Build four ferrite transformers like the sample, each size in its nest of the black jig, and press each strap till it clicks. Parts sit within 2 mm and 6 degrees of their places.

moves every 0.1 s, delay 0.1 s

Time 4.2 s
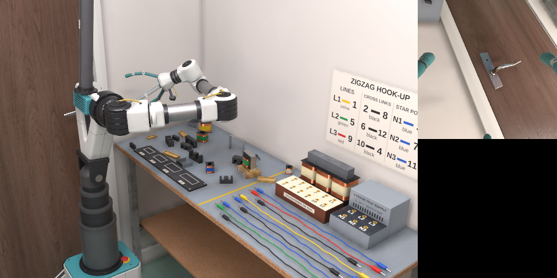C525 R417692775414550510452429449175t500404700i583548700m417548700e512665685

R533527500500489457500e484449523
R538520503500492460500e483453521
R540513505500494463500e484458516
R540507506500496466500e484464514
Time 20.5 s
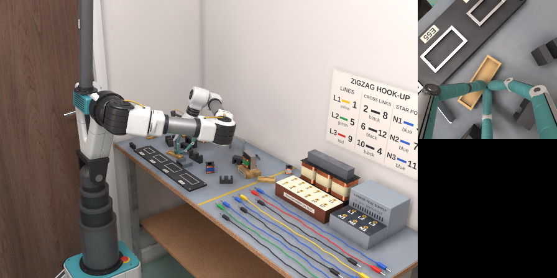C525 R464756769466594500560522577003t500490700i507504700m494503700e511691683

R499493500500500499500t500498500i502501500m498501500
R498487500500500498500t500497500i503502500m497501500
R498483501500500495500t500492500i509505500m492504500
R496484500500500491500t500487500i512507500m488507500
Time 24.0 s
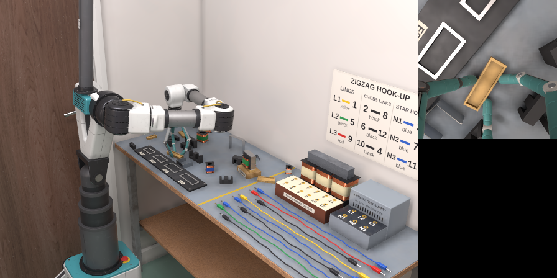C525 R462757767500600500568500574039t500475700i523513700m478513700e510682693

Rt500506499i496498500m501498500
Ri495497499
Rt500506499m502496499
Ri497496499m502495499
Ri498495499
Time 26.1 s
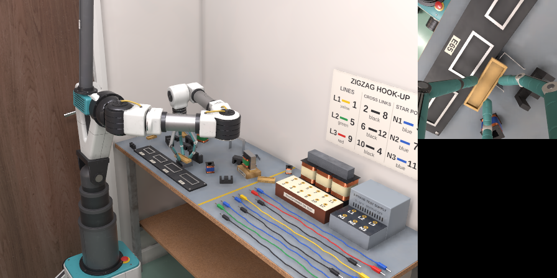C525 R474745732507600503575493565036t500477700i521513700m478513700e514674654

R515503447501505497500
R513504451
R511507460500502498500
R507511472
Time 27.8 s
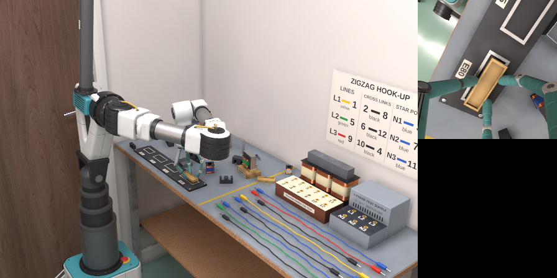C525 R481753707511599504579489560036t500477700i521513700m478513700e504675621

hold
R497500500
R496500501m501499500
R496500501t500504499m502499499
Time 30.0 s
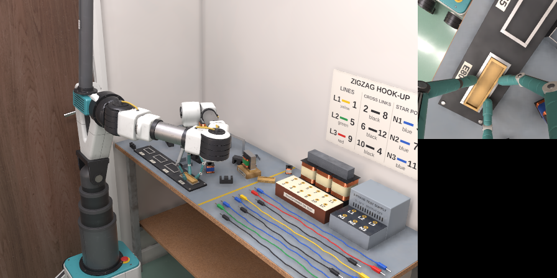C525 R481754707499600500580501561037t500475701i522513699m479513699e504677622

R499486500500504500500t500497500i504502500m497502500
R499477500500508500500t500492499i508504500m493504500e498489496
R500469500500514499500t500489499i510505500m490505500
R502464501500520499500i506503500m493503500
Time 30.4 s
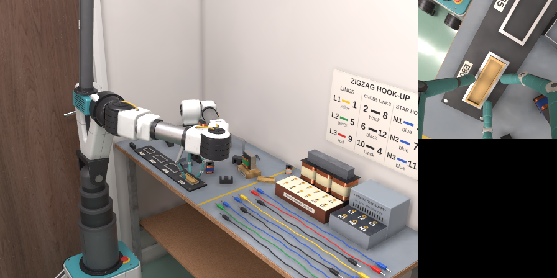C525 R481750707499600500583501556052t500468700i529517699m473516699e504674621

R506460501500524500500t500497500
R511459500500526500500
R519459500500528500500
R529464500500531500500
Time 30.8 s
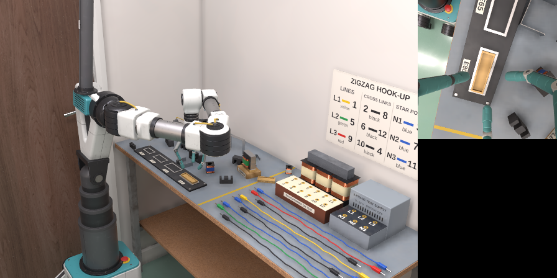C525 R483739707500600500593500536062t500462700i533519699m468518699e504671621

R541472500500534500500
R551482499499537500500
R558490499499538500500e496495492
R561495498500539499500e497496496
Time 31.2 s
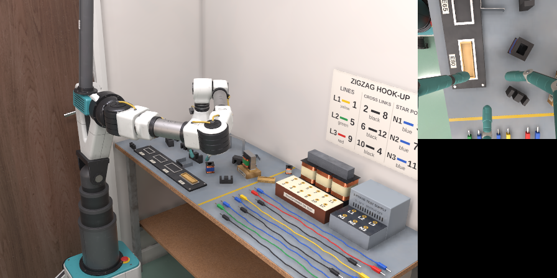C525 R495729707499600500600501499062t500462700i533519699m468518699e503668619

R563497499500540499500
R563498499500540499500
R564499499500540499500
R563499499500539499500
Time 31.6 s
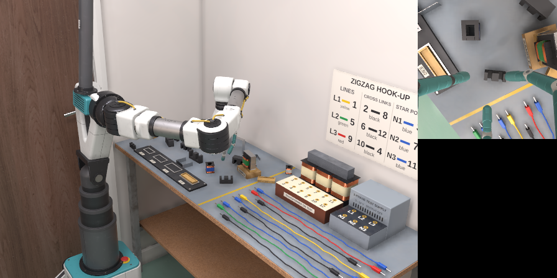C525 R516728706499600500589501455062t500462700i533519699m468518699e503667619

R563499498500539499500
R562499499500539499500
R562501499500540499500
R558507499500538498500
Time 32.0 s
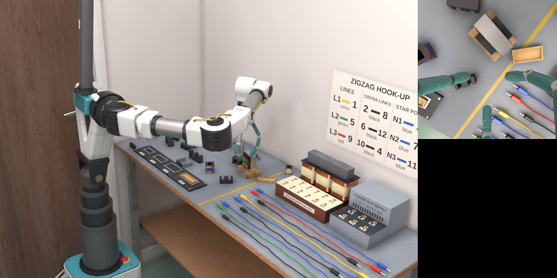C525 R538728706499600500561501421062t500462700i533519699m468518699e505667624

R551516499500536498500
R540526499499533499500
R529533499499531499500e504509511
R518537500500528499500e504510509
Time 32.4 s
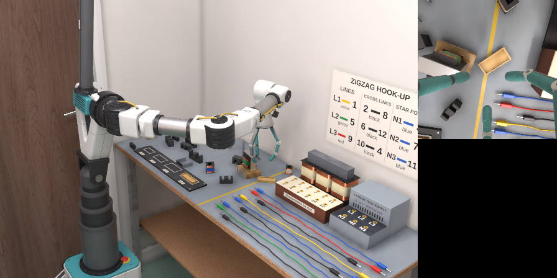C525 R556733705499600500523500403062t500462700i533519699m468518699e508669630

R511537500500526499500
R505534500500522499500
R502529500500518499500
R500521500500512499500
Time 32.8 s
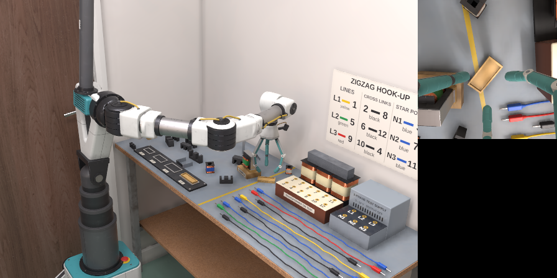C525 R561745705499600500493500400062t500462700i533519699m468518699e509672633

R499511500
hold
hold
hold
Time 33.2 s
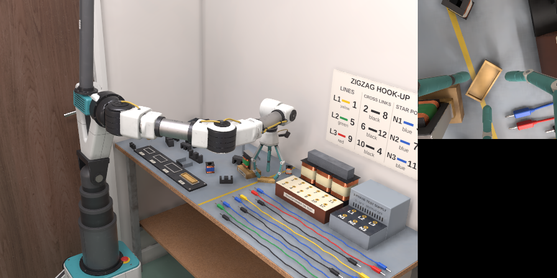C525 R562751705500600500482500402062t500462700i533519699m468518699e509674633

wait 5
R497503500
R495509500
R495514500
R497515500
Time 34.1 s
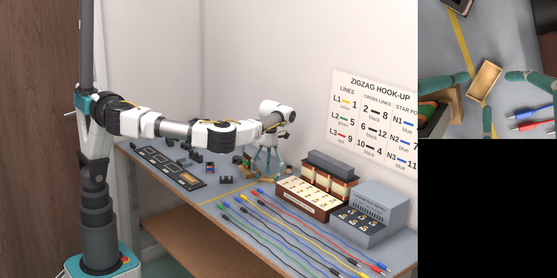C525 R561753705500600500482500402062t500462700i533519699m468518699e509675632

R498510501
hold
hold
hold
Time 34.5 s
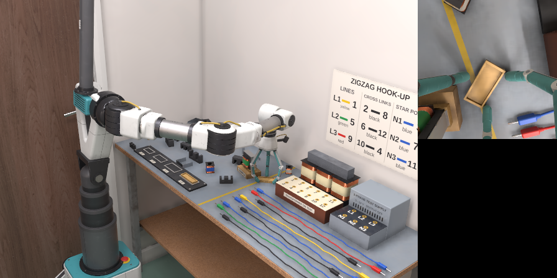C525 R561757705500600500482500402062t500462700i533519699m468518699e509676632

R499499500
R499499500501501500500
R499500500
hold
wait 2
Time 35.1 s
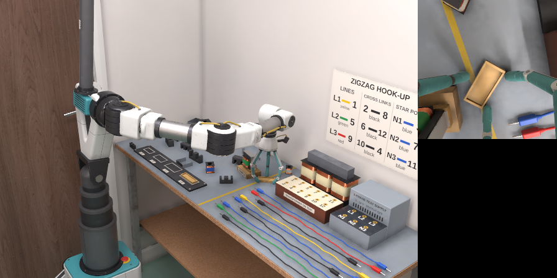C525 R561757705500600501481501402062t500462700i533519699m468518699e508676632

Rt500504500i497498500m503499500
hold
Rt500504500i497498500m503499500
Rt500503500i497498500m503498500
Rt500503500i497498500
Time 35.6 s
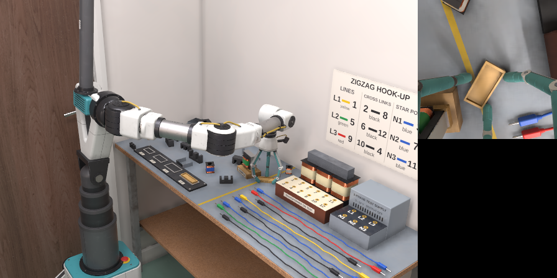C525 R561757705500600501481501402056t500466700i530517699m470517699e508676632

Rt500503500i497498500m503498500
Rt500503500i497499500m503498500
Rt500503500i498499500
Rt500504500
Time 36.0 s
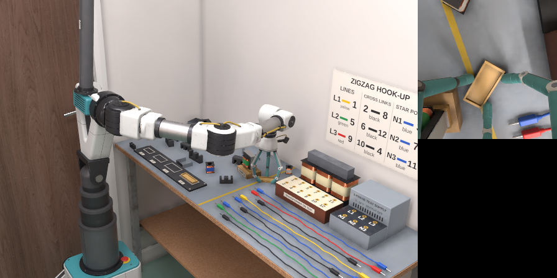C525 R561757705500600501481501402047t500471700i526516700m474516699e508676632

Rm502498500
Rt500504500i498498500m502498501
Rt500505499i498497500
Rt500506499i498496500m501497500
Rm501496499
Ri498495499m500496499
hold
R498494500500499500500
R498487500500497500500
R498476500500492500500
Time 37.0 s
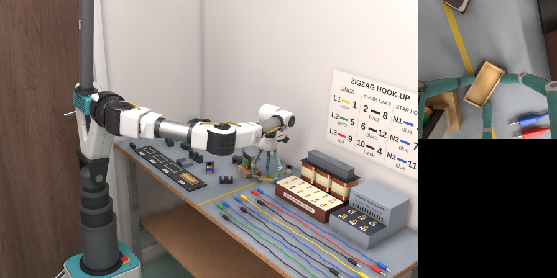C525 R561757705500600501482501402046t500472700i525515700m474515700e508676632

R497467500500487499500
R495460501500482499500
R492456502500479499500
R488452503500477499500
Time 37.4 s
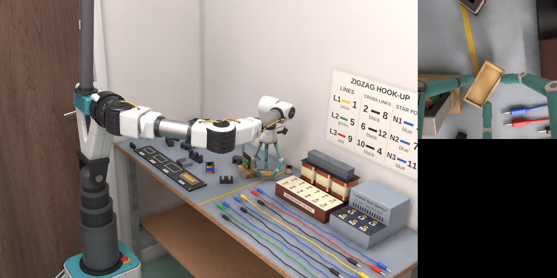C525 R560746705500600501497501400046t500472700i525515700m474515700e508673631

R483451504499475499500
R472454507499473499500
R460461511499470499500
R447473514499468499500e496490491
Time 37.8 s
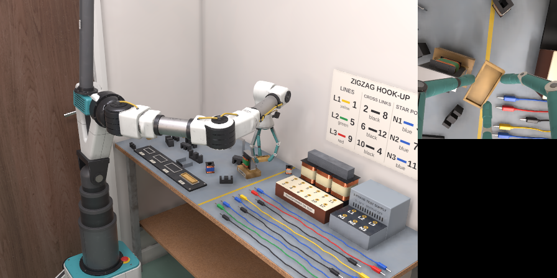C525 R552730707502600501530500405046t500472700i525515700m474515700e508668629

R438484517499466499500
R432493518499465499500
R429497519499464499500
R428498519499464499500
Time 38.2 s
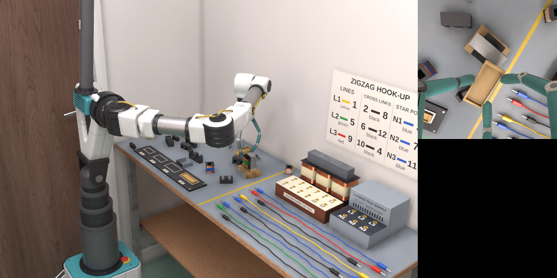C525 R535726712503600501560498420046t500472700i525515700m474515700e507666628

R428499519499464499500
R428499519499464499500
R428499519499464499500
R428499519498464499500e508497522
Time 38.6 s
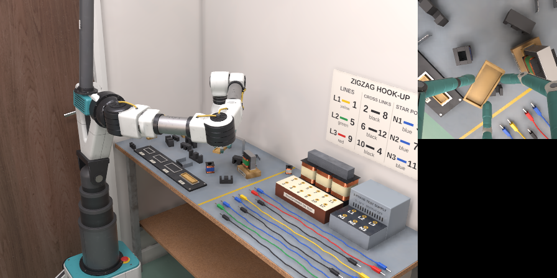C525 R511726719505600501587496451046t500472700i525515700m474515700e508666630

R429499519498464499500e509495527
R429499519498464499500e509493535
R429499519498464499500
R431504518498465499500
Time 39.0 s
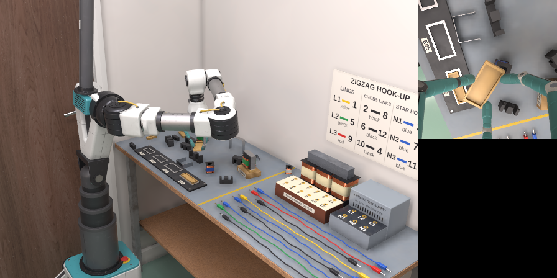C525 R488726725507600501599494491046t500472700i525515700m474515700e511664639

R436513517498467499500
R447524514498469499500
R460534510498471499500
R472540507498473499500
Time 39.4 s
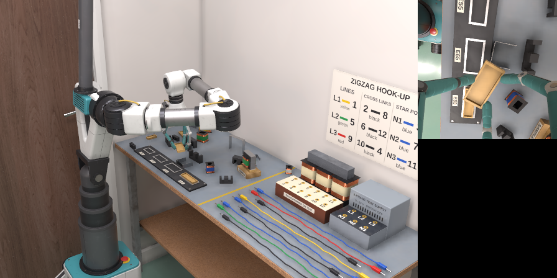C525 R469731731508600502596492528046t500472700i525515700m474515700e514664656

R482542504498476499500e501520515
R489539502498480499500
R494533501499484499500
R497524500499489499500
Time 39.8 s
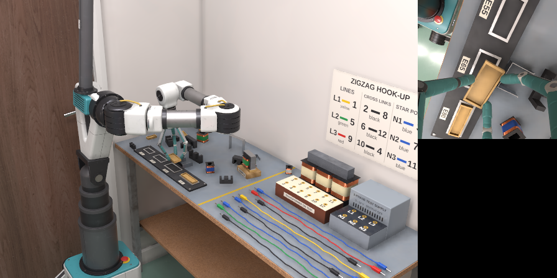C525 R463745732509600501585492553046t500472700i525515700m474515700e515671664

R498513500500494500500
hold
hold
hold
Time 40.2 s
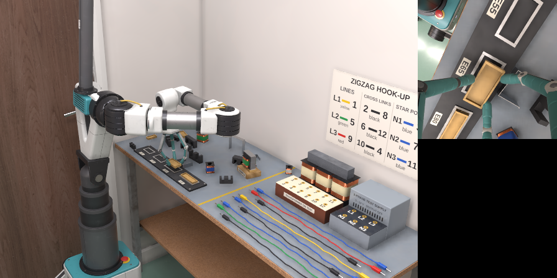C525 R463750732509600502581492559046t500472700i525515700m474515700e515674665

R498502501
R498504501499500500500
R498506501
R498506501499499500500
R499506500
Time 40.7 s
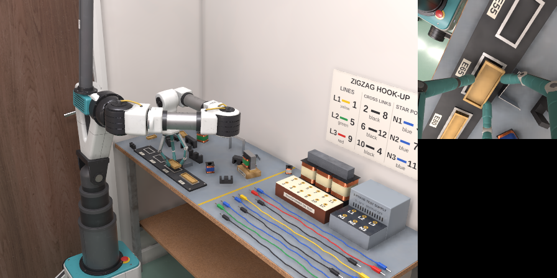C525 R463751732509600501580492559046t500472700i525515700m474515700e515675665

R499505500
R499504500
hold
R497501501
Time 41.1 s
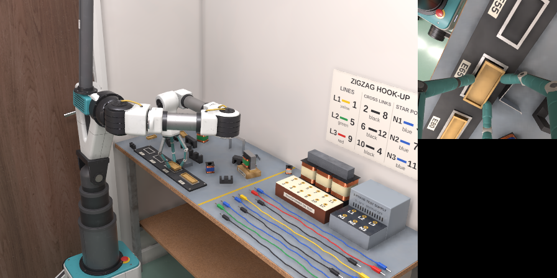C525 R463753732509600501580493560046t500472700i525515700m474515700e515676665

hold
R496500501
R496500501
R497500501499500502500
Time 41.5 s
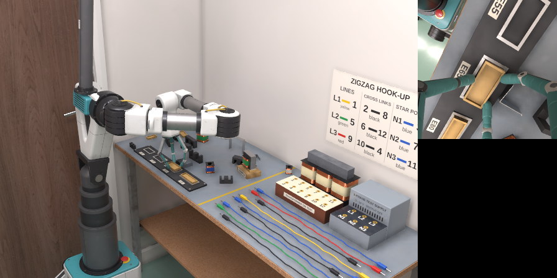C525 R462754732509600501580493559046t500472700i525515700m474515700e515676666

R499501501499500505500
R501501501498500507500
R502502501499500508500
R502501501499500506500
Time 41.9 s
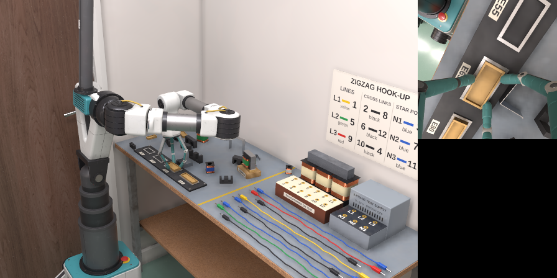C525 R462754733504600500580497560046t500472700i525515700m473515700e514677664

Rm502500499
hold
R500500500m501500500
Ri499498500m500498500
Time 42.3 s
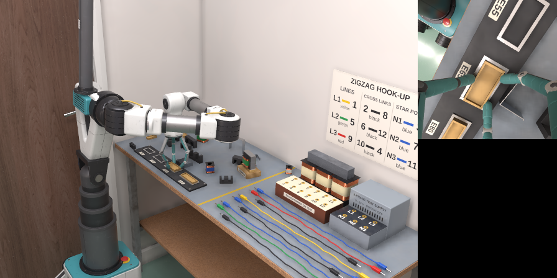C525 R463754733499600499580501560045t500471700i525514699m474516699e514678662

hold
Ri498498500
hold
Rt500503499i499499500m500499500
Rt500499500i500499500m501500500
R499499501i501500500m499501500
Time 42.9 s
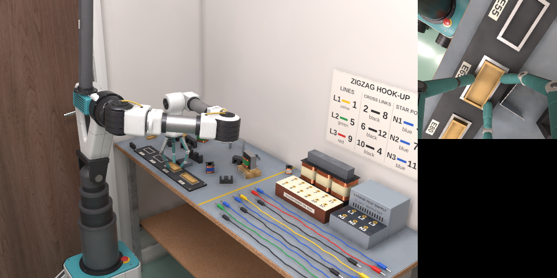C525 R463754732499600499580501560046t500471700i525514699m474516699e514678661

Rt500499500i502501500m498501500
R499493501t500498500i503502500m497502500
R499485502t500497500i503502500m497502500
R499478509t500493499i505503500m495502500
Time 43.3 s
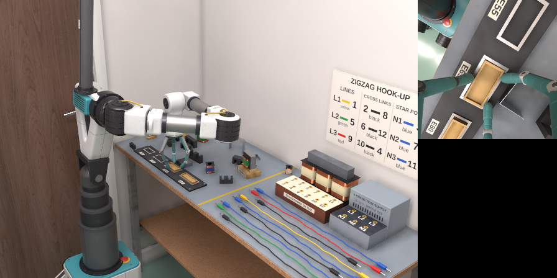C525 R463754733499600499580502560051t500468700i528516699m472517699e514678661

R500475521500501499500t500495499i503502500m497501500
R501476535500502500500t500498499
R502480547500503500500
R502485554500504500500e496491546
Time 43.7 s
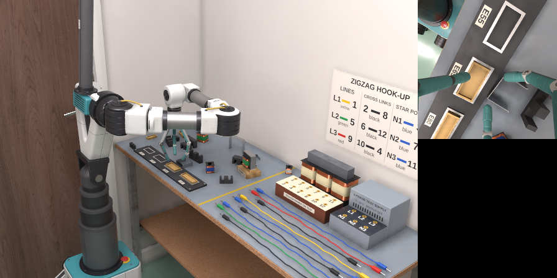C525 R463746740499600499581501558059t500463699i531518699m469518699e515674667

R502490560500504499500e495492549
R503493564500504499500
R503496568501505499500
R504497570501506499500
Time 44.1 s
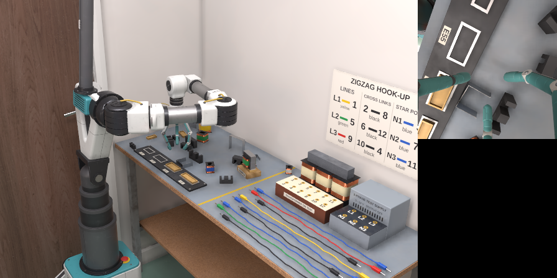C525 R465743760499600498584502555059t500464699i531518699m469518699e513672684

R504498571501506499500
R503498572501506499500
R503499572502506499500
R503500571502506499500
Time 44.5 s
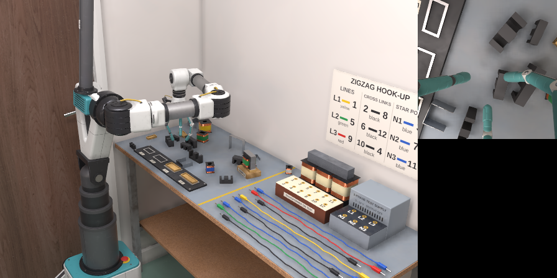C525 R467743783500600498587501549059t500464699i531518699m469518699e507671703

R503500569502506499500
R503502566502505500500
R503504563501505500500
R503507558501504499500
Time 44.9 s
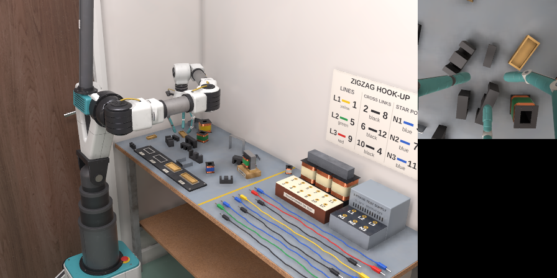C525 R468743806499600499590501543059t500464699i531518699m469518699e498671720

R503511553501503499500
R502515542
R501518528
R500516516502501499500
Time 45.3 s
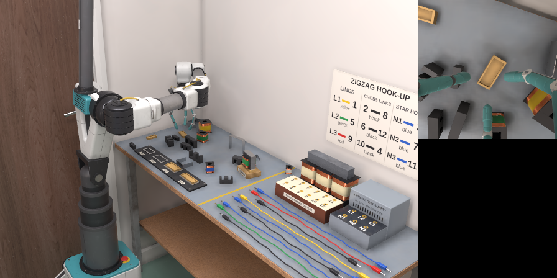C525 R469747823499600499592501540059t500464699i531518699m469518699e486673734

R500510507
hold
R499501500
hold
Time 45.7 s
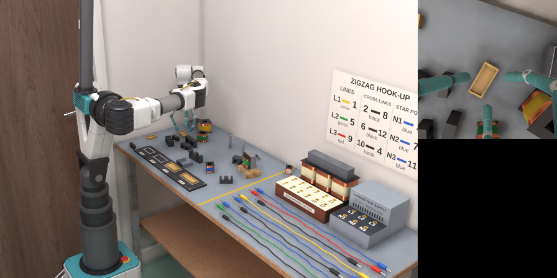C525 R470751825500600500592500539059t500464699i531518699m469518699e483675737

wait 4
R499500499
hold
hold
hold
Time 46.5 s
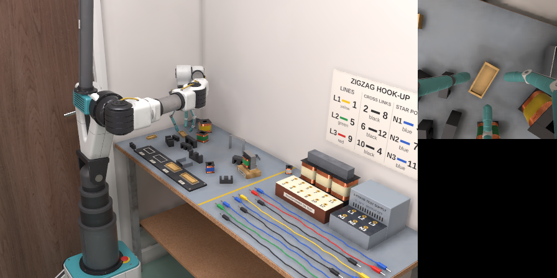C525 R470751825500600501592500539059t500464699i531518699m469518699e484675736

R499505499499500500500t500502500i498499500m502498500
R498511499t500503500i496498500m504497500
R498515499t500506499i492495499m508495499
R498515500t500501500i499499500m501499500
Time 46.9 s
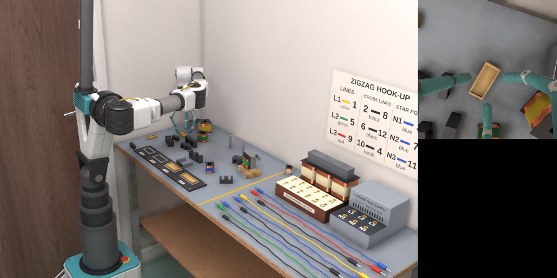C525 R470753825500600500592500539053t500466699i528516699m472516699e484676737

R498510500i502501500m498502500
Ri504502501
hold
R499500500
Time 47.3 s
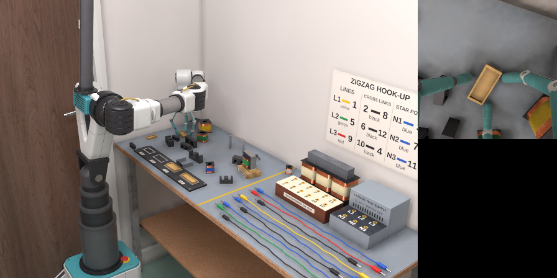C525 R469757825500600500592500539053t500467699i529516699m472517699e483678737

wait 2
Rt500502501i496498500m502498501
hold
Rt500502501m503498500
Rt500503500i497498500m504498500
